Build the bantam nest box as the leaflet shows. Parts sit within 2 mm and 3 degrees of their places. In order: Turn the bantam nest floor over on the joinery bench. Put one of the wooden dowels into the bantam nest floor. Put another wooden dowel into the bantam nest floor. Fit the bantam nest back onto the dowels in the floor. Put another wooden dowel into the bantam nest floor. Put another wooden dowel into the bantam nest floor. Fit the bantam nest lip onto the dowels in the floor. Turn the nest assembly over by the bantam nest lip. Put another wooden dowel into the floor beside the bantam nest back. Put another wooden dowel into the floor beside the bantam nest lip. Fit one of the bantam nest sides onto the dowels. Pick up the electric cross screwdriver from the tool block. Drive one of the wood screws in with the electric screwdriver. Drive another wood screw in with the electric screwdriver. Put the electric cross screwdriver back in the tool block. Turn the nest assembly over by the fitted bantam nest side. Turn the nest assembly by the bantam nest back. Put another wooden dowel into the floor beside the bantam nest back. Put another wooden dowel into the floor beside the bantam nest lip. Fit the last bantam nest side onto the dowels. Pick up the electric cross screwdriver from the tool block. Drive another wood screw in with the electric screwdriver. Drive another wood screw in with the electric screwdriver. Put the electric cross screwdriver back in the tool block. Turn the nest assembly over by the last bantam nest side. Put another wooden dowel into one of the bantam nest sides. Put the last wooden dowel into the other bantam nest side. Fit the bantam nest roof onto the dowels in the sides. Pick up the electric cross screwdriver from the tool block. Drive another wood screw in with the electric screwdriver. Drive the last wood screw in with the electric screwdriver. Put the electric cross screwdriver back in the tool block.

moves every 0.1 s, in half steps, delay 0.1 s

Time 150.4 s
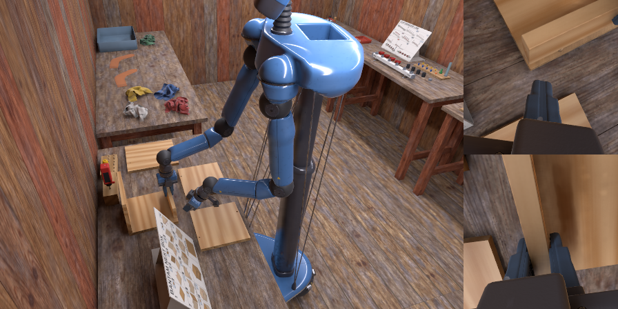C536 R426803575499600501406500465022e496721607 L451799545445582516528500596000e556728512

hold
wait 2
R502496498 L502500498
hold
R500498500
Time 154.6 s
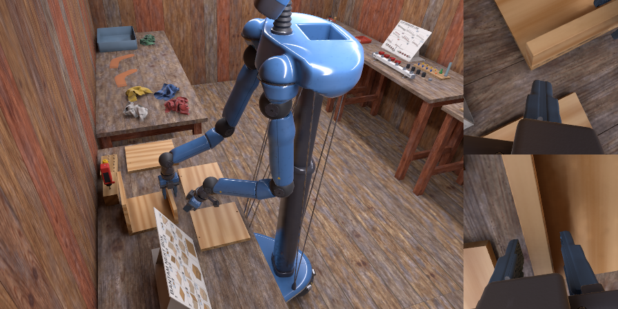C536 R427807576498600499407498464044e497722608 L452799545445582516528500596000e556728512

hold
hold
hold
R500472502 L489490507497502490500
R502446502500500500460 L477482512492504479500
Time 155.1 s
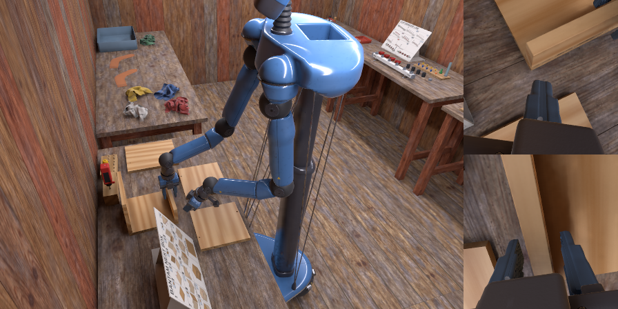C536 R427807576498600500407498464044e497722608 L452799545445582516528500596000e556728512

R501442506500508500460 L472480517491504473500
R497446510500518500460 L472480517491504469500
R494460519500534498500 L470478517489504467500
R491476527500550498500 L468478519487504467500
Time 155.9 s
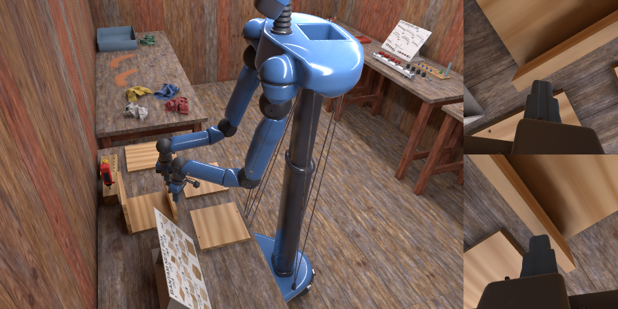C536 R424791584499600500402499518000e499723612 L438791553490599503535500594000e517725525

R490510525500552498500 L487514507494502484500
R494520521500542498500 L496524502497500494500
R499530512500522500500 L500528500
R500534504 L500524500
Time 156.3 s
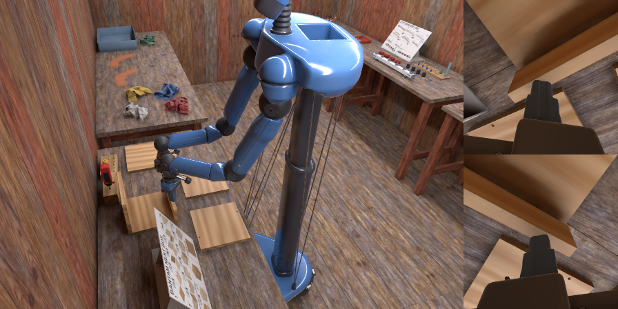C536 R422793589500600500413500550000e498723613 L435794554500600500537500593000e510723528

R500522500500500500500 L500514500
R500506498500500500500 L500504500
hold
hold
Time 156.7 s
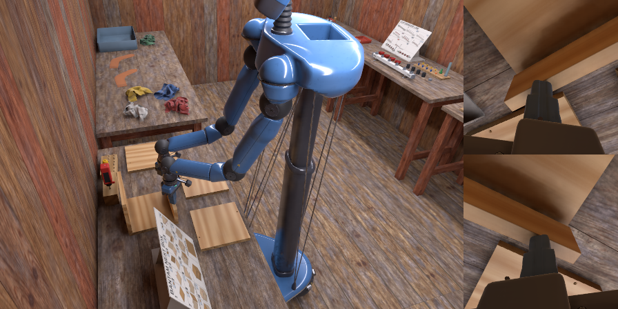C536 R423798590500600500415500552000e497722613 L435798554500600500537500593000e509722528

hold
hold
L498500498
hold
hold
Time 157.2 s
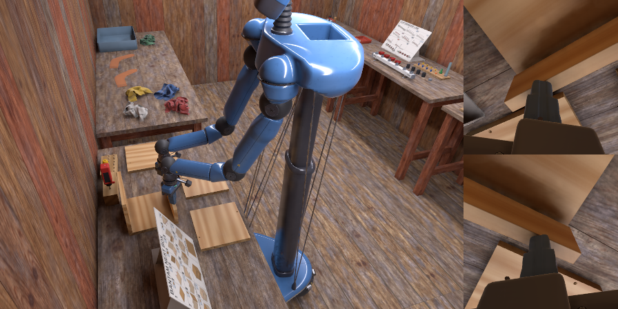C536 R423798590500600500415500552000e497722613 L435798554500600500537500593000e509722528

hold
R500512498 L500510500
R500524498 L500522500
R500532498 L498528500
R500540498 L498534500
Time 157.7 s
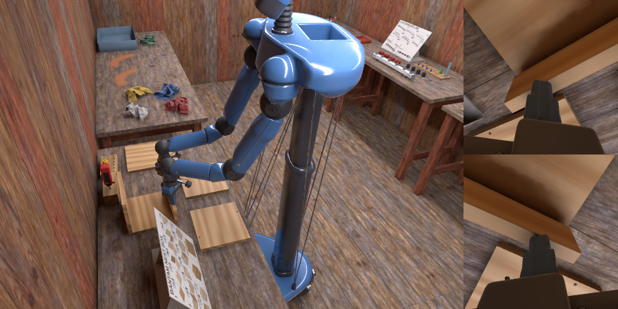C536 R423799590500600500415500552000e496722613 L435799554499600500537501593000e508722528

R498546498 L498540500
R500548498 L498544500
R500550498 L498544500
R500552498 L498546500
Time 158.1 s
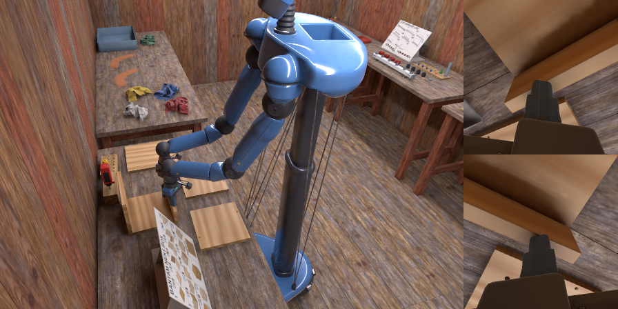C536 R423801590499600500415499552000e495721612 L435801554499600499537501593000e506721529

hold
L498548500502500496500
hold
R500554498
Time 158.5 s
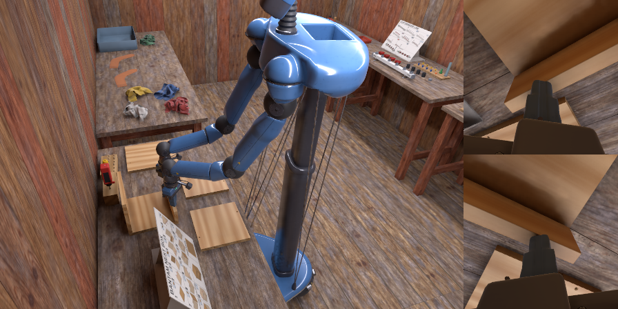C536 R423801590498600500415499552000e494721612 L435801554499600499537501593000e505720529

hold
R498550498 L498542500
R498528498 L498520500
R498502498500500496540 L498494498
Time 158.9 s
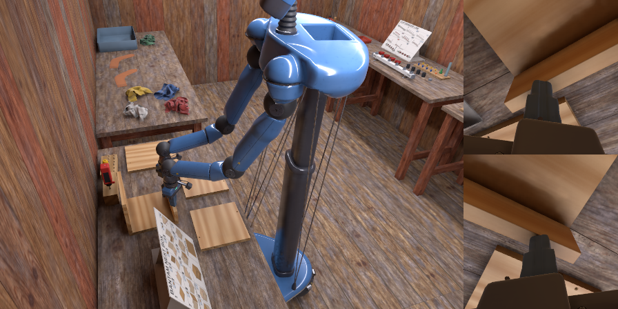C536 R423801590499600500415499552000e495722612 L435801554499600499537501593000e506721529

R500472496500498498540 L499462494500498500500
R503442492500494502540 L503432488500496504500
R518430476500484502540 L515424470499494510500
R526436455500470500538 L521426450496490517500
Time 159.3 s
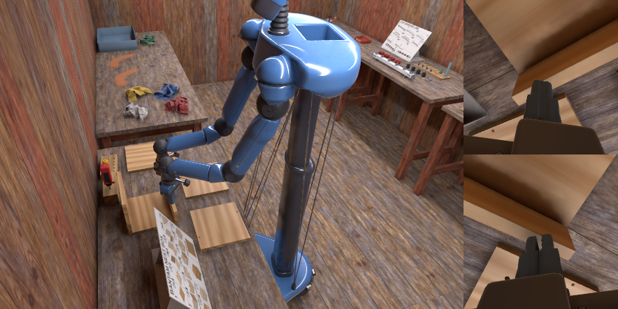C536 R421796589500600500414500551012e498723613 L434794553499600500535500594000e510724527

R530446435500456500500 L521426430494484521500
R526456421500448500500 L518426416494480523500
R528468415500444500500 L517426406492478525500
R528472415500444500500 L518426402491476527500
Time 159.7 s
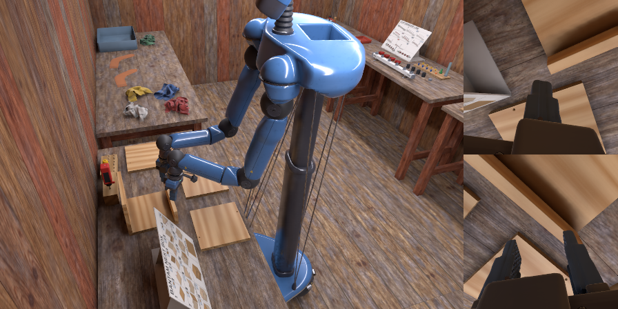C536 R429782573500600500401500517050e501723608 L440775536482598495522509597000e528728520

R530476419500444498500 L524424401491476529500
R531478425500448498500 L528422401491476529500
R528484437498458500500 L528424399491476529500
R521490450498468500500 L526426395491476529500
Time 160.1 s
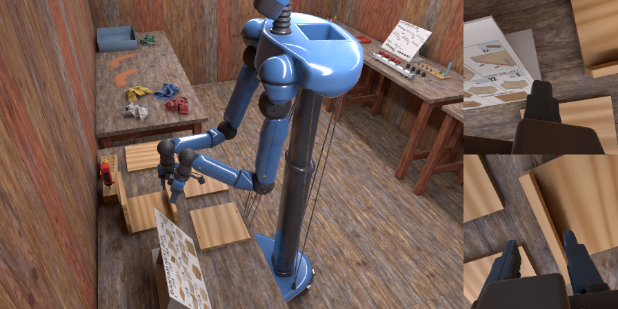C536 R435776555500600500403500476050e500721601 L444758514463592484501518598000e543730516

R509496473500482500500 L526426395491476529500
L526426395491474529500
R498502500 L526426395489474529500
L528428395489474529500
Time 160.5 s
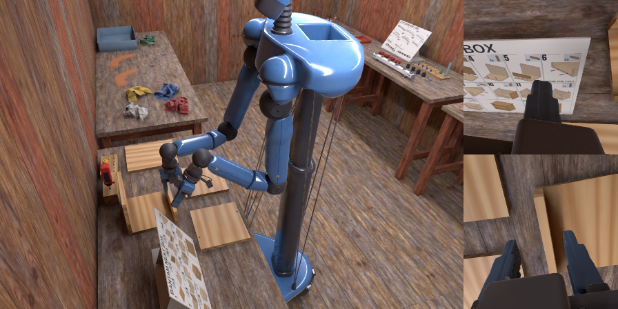C536 R437775550500600500406500465050e500721599 L450742491448580471479521595000e553729518

L530426393491474531500
L530426393491474531500
L530426393489474531500
L530426393489474531500
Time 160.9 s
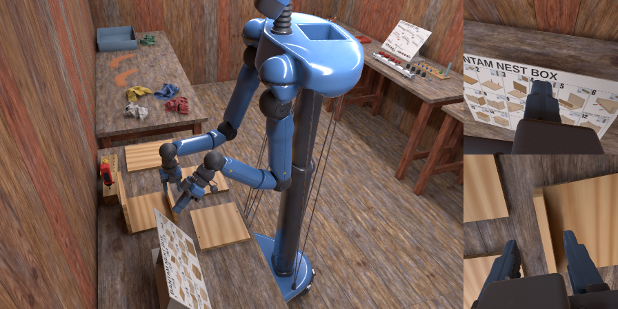C536 R437775550500600500406500465050e500721599 L456727471440567457459520589000e555729521

L532426392491474529500
L532426392491474529500
L532426392489474531500
L534430396491476529500
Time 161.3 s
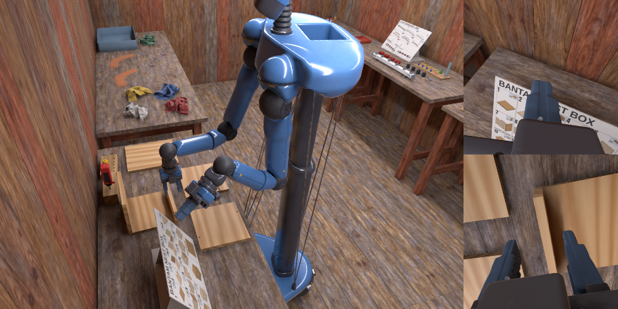C536 R437776550500600500406500465050e500721600 L462711448436550441439514578000e550729523

L531436405493478527500
L528444417492480525500
L522456434494484519500
L517468450495486515500
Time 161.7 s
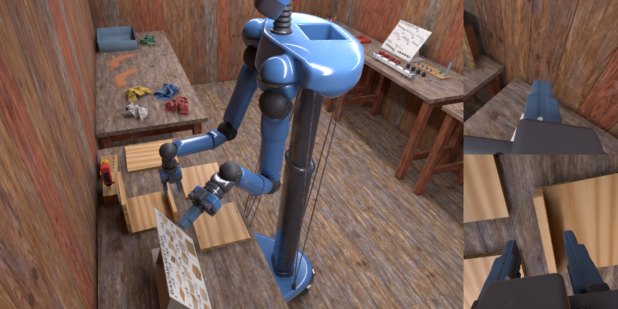C536 R437776550500600500406500465050e500721600 L469697427438533429425504566000e543730517

L510482475497492508500
L503494494
hold
hold
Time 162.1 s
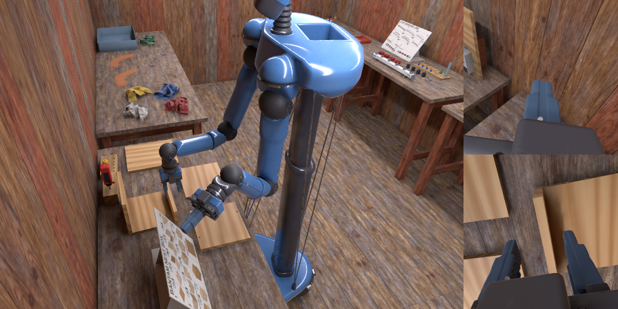C536 R437776550500600500406500465050e500721600 L471693420441527424421500562000e541730514

L500500500
hold
R500504500 L500504500
R500516500e500516500 L500516500e500516500
R500532500e500534500 L500530500e500534500
R500544500e500542500 L500544500e502542502
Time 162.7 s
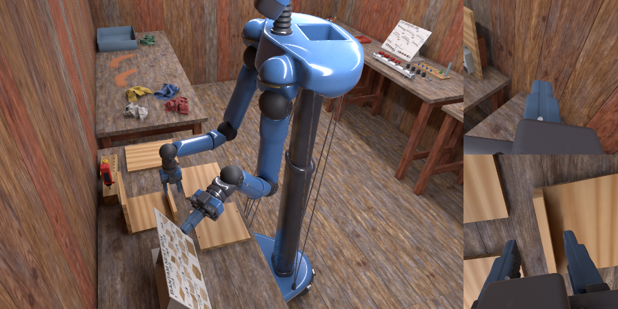C536 R437778550500600500406500465050e500724600 L471696420441527424421500562000e541733514

R500550500e500542502 L500550500e505542508
R500548500e500542502 L500548500e505542506
R502540500e500542500 L500540500e500540502
R502536500e500540500 L502536502e500540500
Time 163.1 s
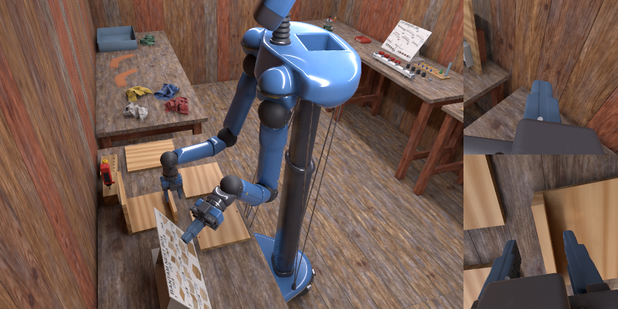C536 R437789550500600500406500465050e500734600 L471706420441527424421500562000e541742515

R500538502e500540500 L502536502e500540500
R500530502e500540500 L500530500e495540494
R500516500e500530500 L500516500e493530491
L500504500
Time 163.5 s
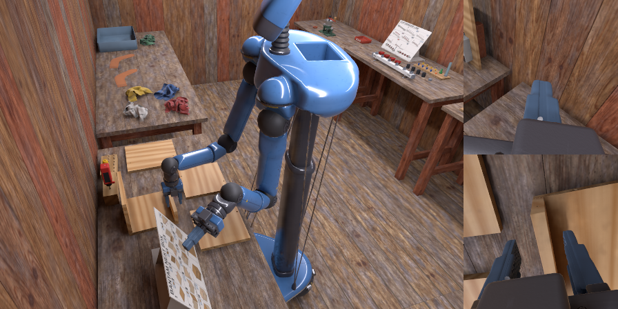C536 R437796551500600500406500465050e500742600 L471714420441527424421500562000e541750514

hold
hold
hold
R500522502
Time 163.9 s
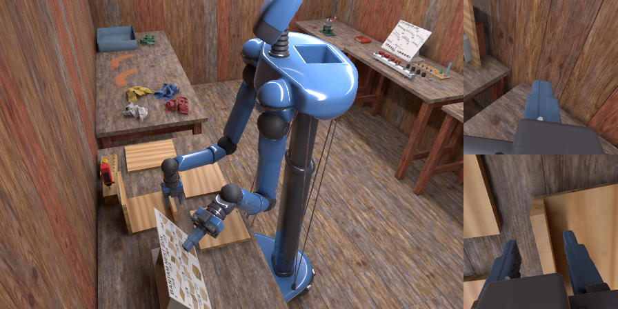C536 R437796550500600500406500465050e500742600 L471714420441527424421500562000e540750514

R498544500
R498550500
R498544500498498500500
R500540502
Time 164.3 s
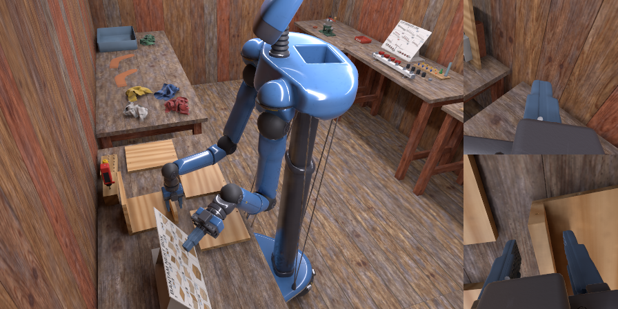C536 R437805550500600500406500465050e500742599 L471714420441527424421500562000e541750514

R500534502500500500500
R500518500
R500504500
R500500500
